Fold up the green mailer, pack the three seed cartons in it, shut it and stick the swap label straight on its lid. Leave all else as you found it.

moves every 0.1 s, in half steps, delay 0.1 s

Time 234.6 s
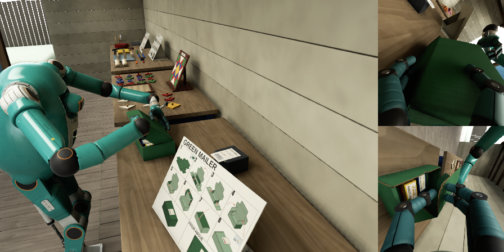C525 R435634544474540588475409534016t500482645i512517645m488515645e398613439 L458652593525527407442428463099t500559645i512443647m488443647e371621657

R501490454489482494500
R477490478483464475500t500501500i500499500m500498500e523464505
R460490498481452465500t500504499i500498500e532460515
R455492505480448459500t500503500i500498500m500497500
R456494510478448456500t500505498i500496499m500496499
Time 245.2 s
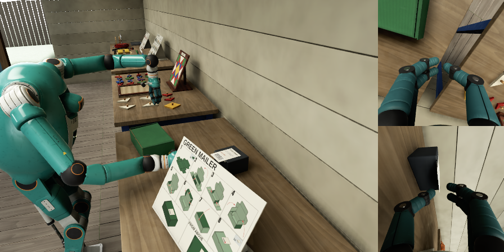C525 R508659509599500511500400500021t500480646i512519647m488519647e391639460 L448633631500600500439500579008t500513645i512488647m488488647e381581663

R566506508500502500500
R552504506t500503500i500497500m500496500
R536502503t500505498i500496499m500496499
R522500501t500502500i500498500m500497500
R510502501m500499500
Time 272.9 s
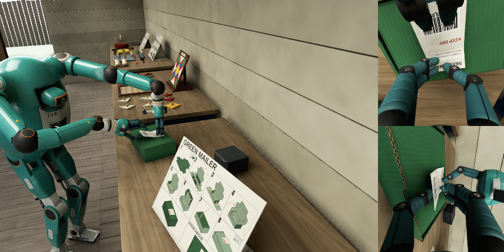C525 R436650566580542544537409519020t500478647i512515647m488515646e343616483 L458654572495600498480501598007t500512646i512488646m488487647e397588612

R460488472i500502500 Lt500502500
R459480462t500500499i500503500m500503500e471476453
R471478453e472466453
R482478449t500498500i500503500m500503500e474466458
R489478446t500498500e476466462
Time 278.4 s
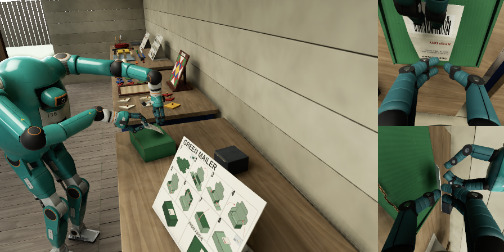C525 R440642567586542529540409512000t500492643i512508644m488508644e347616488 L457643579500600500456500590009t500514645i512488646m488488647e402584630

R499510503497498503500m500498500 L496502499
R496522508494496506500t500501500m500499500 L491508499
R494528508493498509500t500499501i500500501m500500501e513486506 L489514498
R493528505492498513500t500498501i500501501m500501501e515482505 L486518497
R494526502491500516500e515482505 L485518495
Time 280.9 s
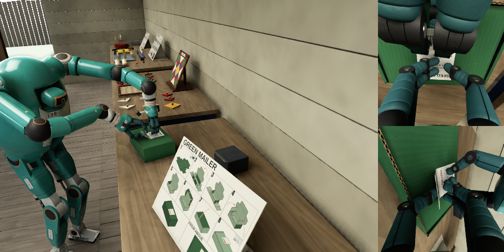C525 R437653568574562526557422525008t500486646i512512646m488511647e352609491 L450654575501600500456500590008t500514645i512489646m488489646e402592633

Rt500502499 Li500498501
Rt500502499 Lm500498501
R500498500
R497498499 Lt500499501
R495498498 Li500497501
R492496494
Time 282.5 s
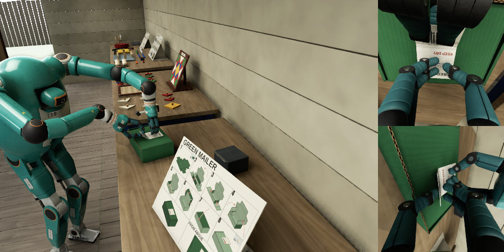C525 R434652566574562526558422524007t500487645i512512646m488511647e351609488 L449654575501600500456501590006t500512646i512488647m488489646e402592633

R504500501 Lt500502500
Lt500503500m500495502
Li500497501
hold
Lm500494502
R501500497
R496500495 Lt500501501
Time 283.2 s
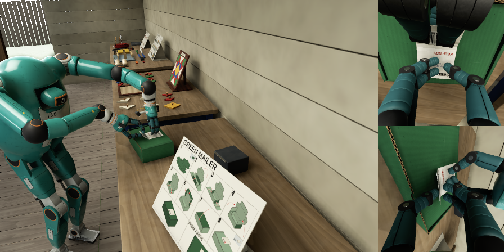C525 R434652566574562526557422524007t500487645i512512646m488511647e351609488 L449654575501600499456501590007t500514645i512489646m488489646e402592633

R489498493502500499500 Lm500493502
R485498493501500497500
R487498492 Lm500493503
hold
hold
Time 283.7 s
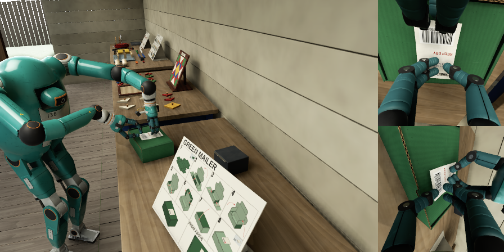C525 R431652565575561526556421524007t500487645i512512646m488511647e349610485 L449654575501600500456501590008t500513645i512488646m488488646e402592633

hold
R490490491504500499500t500498500i500502500m500503500 L502504506i500497502
R482476479506500498500t500495500i500505500m500505500 L504492505t500507502i500492502m500488503
R482464462505496496500t500487500i500513500m500513500e472474453 L507486502t500514500i500483500m500479501
R487456447506492494500t500496500i500504500m500504500e465462443 L509484497t500511499i500488499
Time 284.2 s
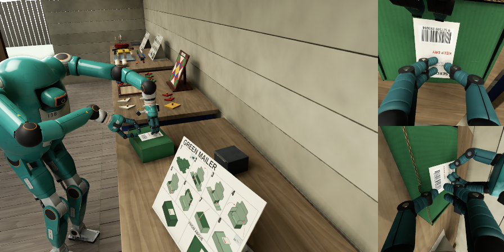C525 R429649562575560527556420522011t500485645i512514646m488514647e346610482 L450653576500600500455500590014t500515646i512485648m488484648e402591633

R494452430507492491500t500491500i500509500m500509500e456458435 L513488495i500494499m500495498
R503456420507492489500t500496500i500504500m500504500 L515498495i500500499m500503498
R514460410507490489500t500488500i500512500m500512500 L516504496m500505499
R519464404509490488500t500482500i500518500m500518500 L511508496
R523472403508490487500t500476500i500524500m500524500 L506514500m500502500
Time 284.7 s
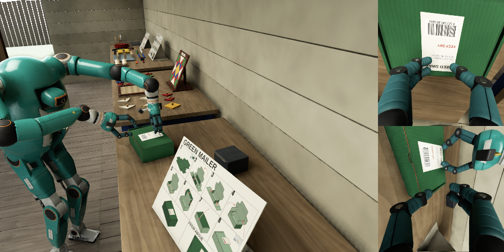C525 R429637543577552537547414522035t500473645i512526647m488526647e335598465 L453651575500600500456500590035t500526645i512475647m488473647e402589629

R525480410507492489500t500474500i500527500m500527500 L504516501
R525484427506496492500t500474500i500525500m500527500 L503520501
R519490453504498494500t500476500i500523500m500523500 L500520500
R511498477t500485500 L500514500
R504500492499500498500i500511499m500510499
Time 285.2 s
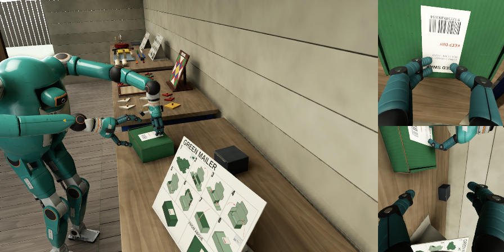C525 R435631523579542544538409519113t500434646i512563647m488564648e327587458 L454654574501600500456500590034t500526645i512475646m488476646e401591627

Rt500495499 L499500503
Rt500497500 L494490502i500499501m500498501
L481484494
R501500502 L469484485
Rt500501500 L464500481m500501500
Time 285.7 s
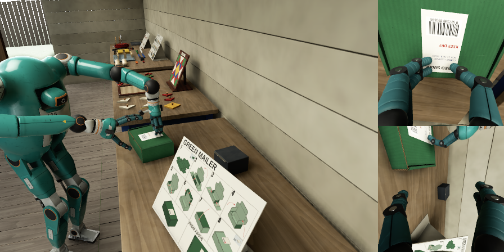C525 R435631522580542544537409519126t500424646i512574646m488574646e327587458 L453652574500600500456500590035t500526645i512475647m488475647e402590628

L464514483e499504509
L477524489
L492524496
L497518499
L496512501m500498500
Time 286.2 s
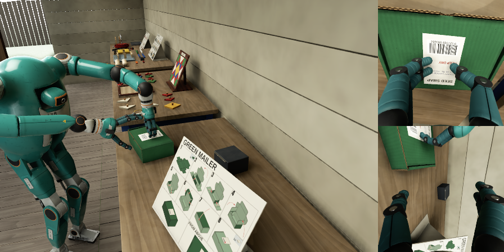C525 R435631522580542544537409519126t500425646i512574646m488575646e327587458 L446654570501600500455501590033t500526645i512476646m488476646e401591630

L496502501m500498501
L494490500
L483484493m500498501
L469484485
L462500482m500501500
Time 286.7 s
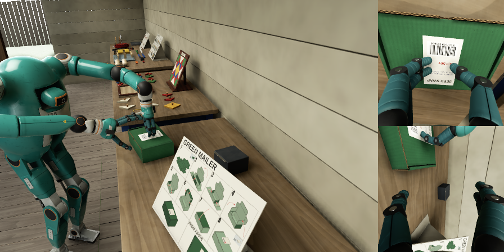C525 R435631522580542544537409519126t500425646i512574646m488575646e327587458 L444652570500600500455500590035t500526645i512475647m488474647e402591631

L467514484m500501500
L479522488
L492522494
L497516499
hold
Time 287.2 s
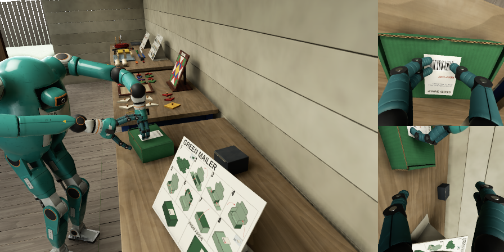C525 R435631522580542544537409519126t500425646i512574646m488575646e327587458 L438654566501600500455501589033t500526645i512476647m488476646e401593631

hold
Lm500498501
hold
Lm500497501
Li500498500
Li500498501
R500498500 Lt500500501m500496502
Li500498501
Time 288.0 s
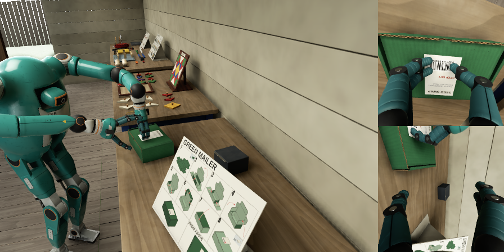C525 R435631522580542544537409519126t500425646i512574646m488575646e327587458 L438654566501600499455501589033t500526645i512476646m488476646e401593631

hold
Li500498501m500496502
hold
Li500497501
L497508503t500501500m500495502
L497498503
L494490508
L489484517i500501500
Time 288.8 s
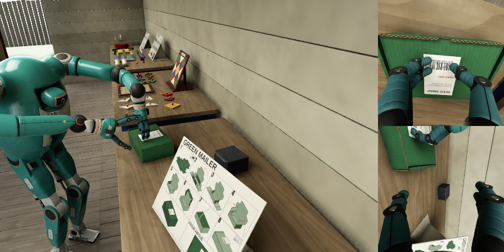C525 R435631522579542544537409519126t500425646i512574646m488575646e327587458 L437654566501600500455500589035t500526646i512474647m488474647e401593632

L487490524m500501500
L486506526m500503499
L488518521
L495524510
L499522503m500501499
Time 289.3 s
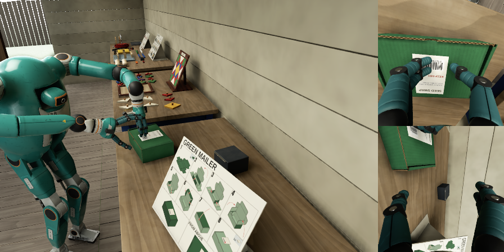C525 R435630522580542544537409519126t500425646i512574646m488575646e327587458 L434653572501600500456500590035t500526646i512474647m488474647e402593639

hold
hold
hold
hold
Lm500499501
hold
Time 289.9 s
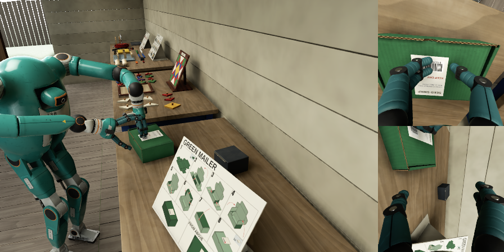C525 R435631522580542544537409519126t500425646i512574646m488575646e327587458 L434654572501600499455501590034t500526646i512475646m488475646e402594639

L498506505
L498490505m500499502
L493470511t500508500i500490500m500490501
L489446517501504502500t500517500i500483500m500482500e506466521
L482434532501510502500t500524500i500477500m500477499
L473428544501516502500t500526499i500475499m500475499
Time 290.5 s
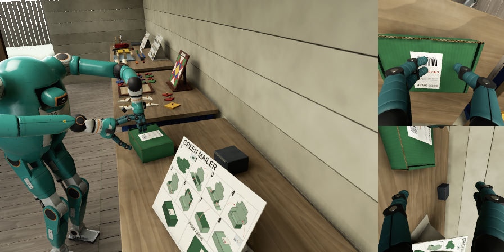C525 R435630522580542544537409519126t500425646i512574646m488575646e327587458 L432646575500600500458500591058t500538646i512463647m488462647e402590642

L466428554501518502500t500527499i500473499m500474499
R500502500 L463430562501518502500t500525499i500475499m500475499
L463438564501518502500t500516500
L465450557501518502500
L474466545501516502500t500502500i500498500m500498500
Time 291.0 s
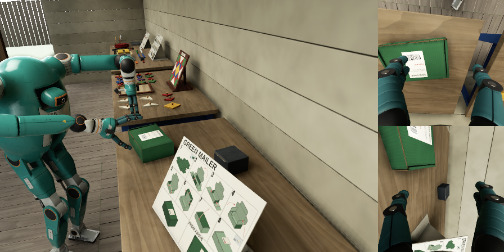C525 R435630522580542544537409519126t500425646i512574646m488575646e326587458 L423627590501600500473500596126t500574645i512427646m488427646e401581659

L485482529501510502500
L493492515501504502500
hold
hold
hold
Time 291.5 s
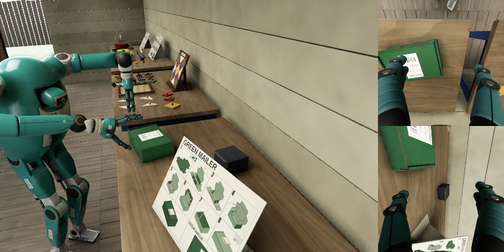C525 R435631522580542544537409519126t500425646i512574646m488575646e326587458 L420623596500600500480500598126t500575645i512426646m488426646e400578667

hold
hold
hold
hold
hold
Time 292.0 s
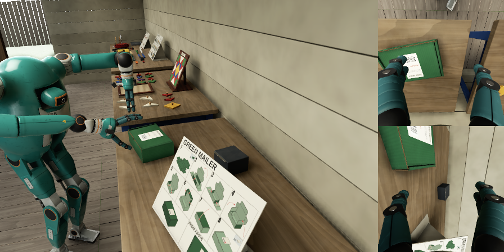C525 R435631522580542544537409519126t500425646i512574646m488575646e326587458 L420624596500600500480500598126t500575645i512426646m488426646e400578666

hold
hold
hold
hold
hold
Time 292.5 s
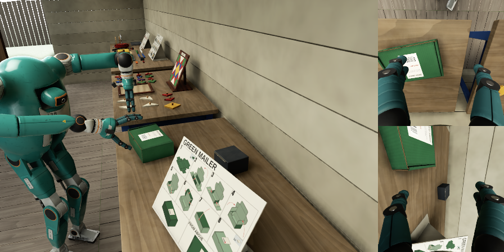C525 R435631522580542544537409519126t500425646i512574646m488575646e326587458 L420624596500600500479500598126t500575645i512426646m488426646e400578666

done
